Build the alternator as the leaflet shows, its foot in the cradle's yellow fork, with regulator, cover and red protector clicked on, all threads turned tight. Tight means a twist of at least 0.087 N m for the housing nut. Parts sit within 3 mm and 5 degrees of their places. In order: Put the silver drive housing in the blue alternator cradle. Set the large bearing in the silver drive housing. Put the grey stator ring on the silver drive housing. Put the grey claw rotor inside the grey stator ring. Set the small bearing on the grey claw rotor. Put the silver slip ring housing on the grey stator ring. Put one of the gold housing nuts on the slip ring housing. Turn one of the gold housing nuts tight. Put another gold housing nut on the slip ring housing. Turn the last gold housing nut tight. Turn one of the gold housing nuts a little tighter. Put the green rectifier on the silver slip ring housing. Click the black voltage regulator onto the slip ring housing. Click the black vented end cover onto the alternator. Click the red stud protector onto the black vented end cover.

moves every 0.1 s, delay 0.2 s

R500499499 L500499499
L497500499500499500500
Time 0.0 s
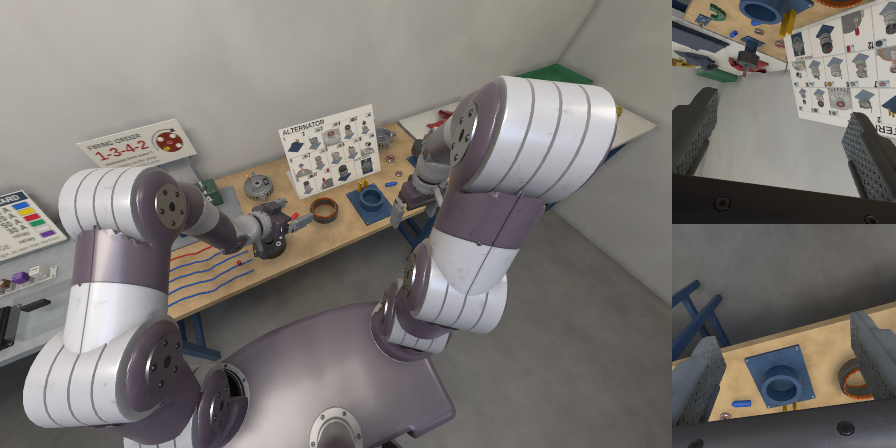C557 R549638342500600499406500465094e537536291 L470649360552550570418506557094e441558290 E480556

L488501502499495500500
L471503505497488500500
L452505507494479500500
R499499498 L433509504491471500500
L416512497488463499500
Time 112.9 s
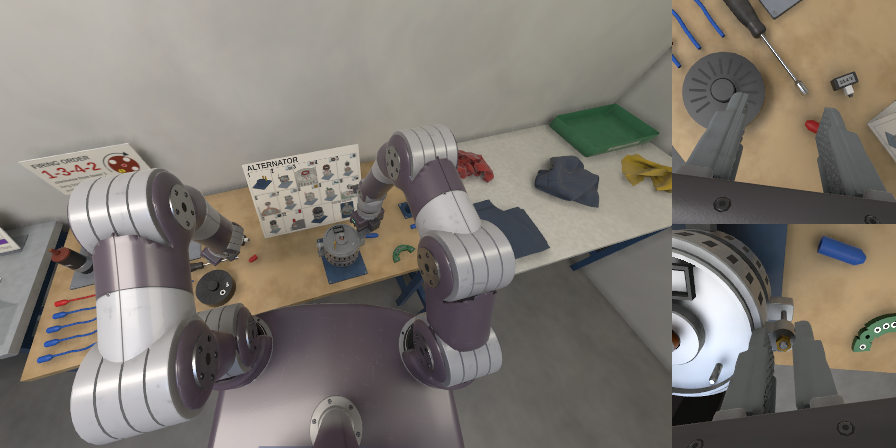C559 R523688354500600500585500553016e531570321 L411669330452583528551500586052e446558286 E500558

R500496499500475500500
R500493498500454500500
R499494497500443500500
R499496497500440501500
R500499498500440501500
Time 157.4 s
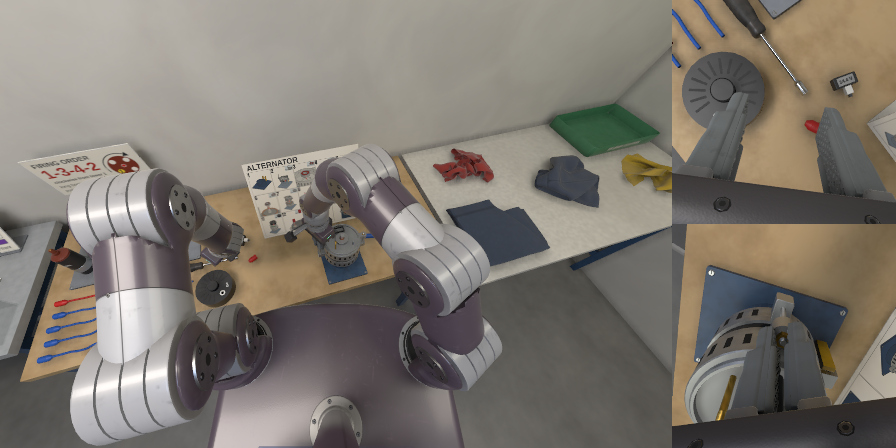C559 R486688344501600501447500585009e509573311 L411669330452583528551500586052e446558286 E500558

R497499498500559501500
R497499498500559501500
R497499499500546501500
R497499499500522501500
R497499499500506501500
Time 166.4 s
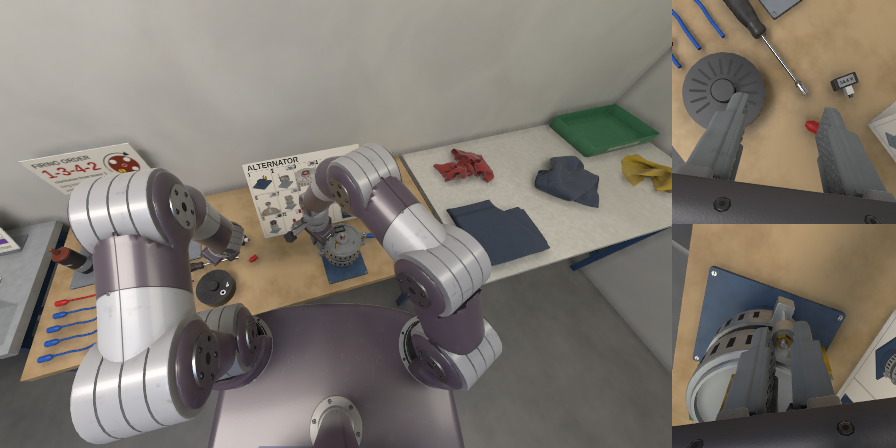C559 R486686344500600500414500551016e510572311 L411669330452583528551500586052e446558286 E500558

R501499499501441500500
R501499499500441500500
R501499499500441500500
R501500499500441500500
R501500499501441500500
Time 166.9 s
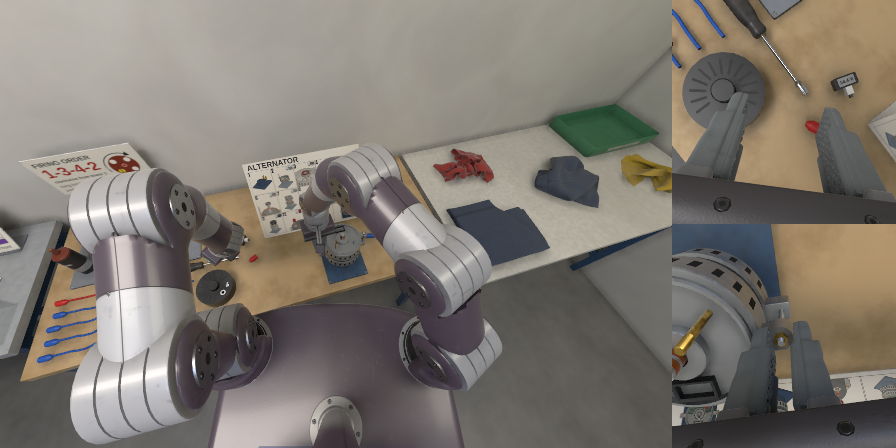C559 R486686344500600500410500457016e510572311 L411669330452583528551500586052e446558286 E500558

R501499499501441500500
R501499499501442500500
R501499499500442500500
R501499499500441500500
R501499499501441500500
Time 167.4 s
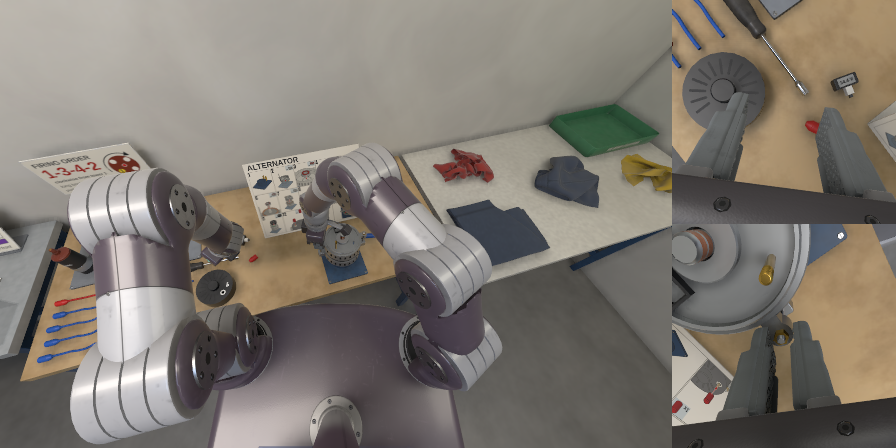C559 R486687344500600500496500400016e510572311 L411669330452583528551500586052e446558286 E500558

R501499498501441500500
R500499497501441500500
R500499496501442500500
R500499497501446500500
R501502498500465500500
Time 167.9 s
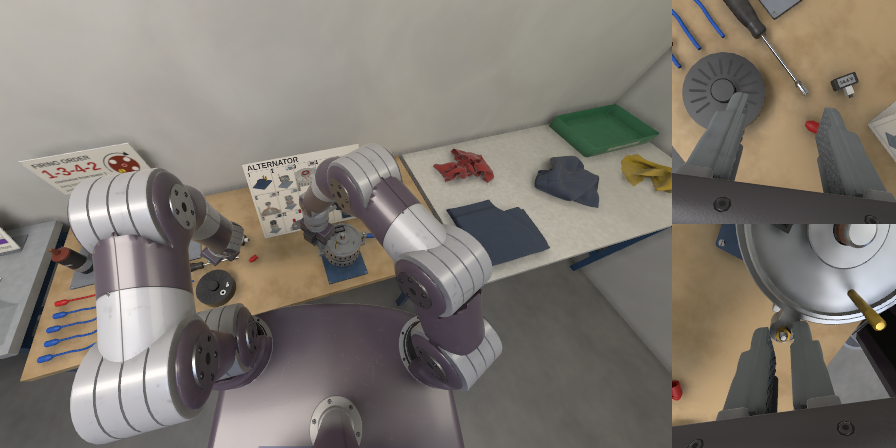C559 R486687343500600500592500461016e509572311 L411669330452583528551500586052e446558286 E500558

R501505499500487500500
hold
R501501499500500500496
R501500500
R501499502
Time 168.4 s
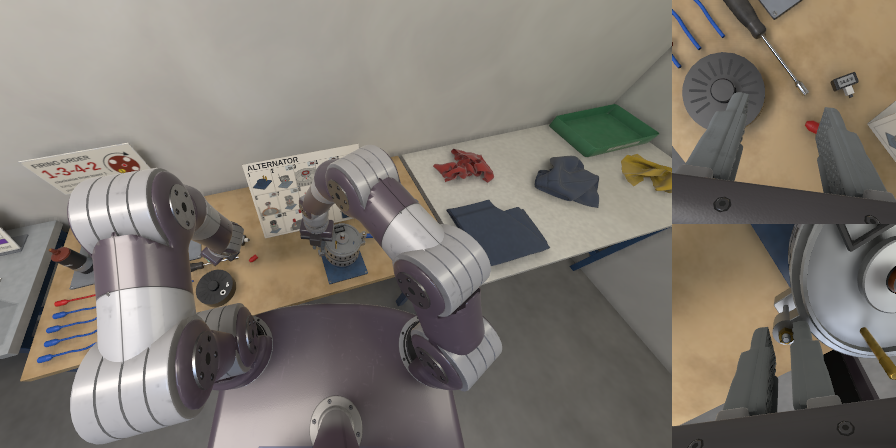C559 R486688343500600500600500491016e509573311 L411669330452583528551500586052e446558286 E500558

hold
R500499501500501500488
hold
R499499500501504501500
R500499500501523501500
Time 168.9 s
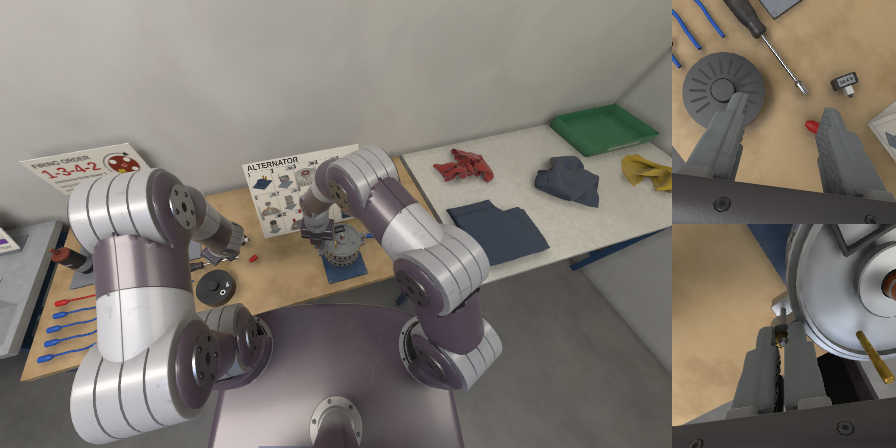C559 R486688344500600499600499490009e509573312 L411669330452583528551500586052e446558286 E500558

R500499500500544500500
R500499500500555500500
R500499500500557500500
R501499500500557501500
R501499499500556501500
